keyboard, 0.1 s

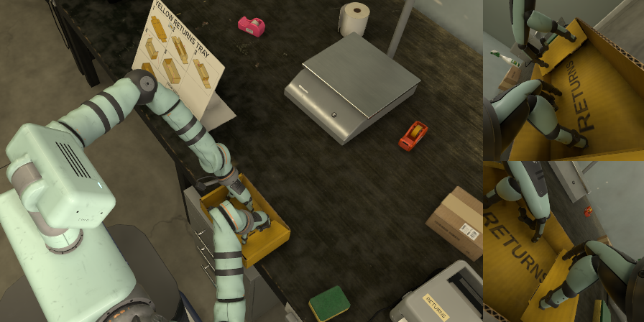R 52 1206 541, 9 99 -14, 81 1 58, 55, tips 13 -10 103, 14 78 106, 5 37 63. L 3 1252 647, 2 100 0, -83 2 56, 61, tips 13 11 101, 13 -88 104, 5 -36 63. Base. Camera 2062, 0 84 55, 100 0 0

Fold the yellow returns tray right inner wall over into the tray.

R> d2 f7 s3 k2 l2 L> x15 thumb -2 0 0
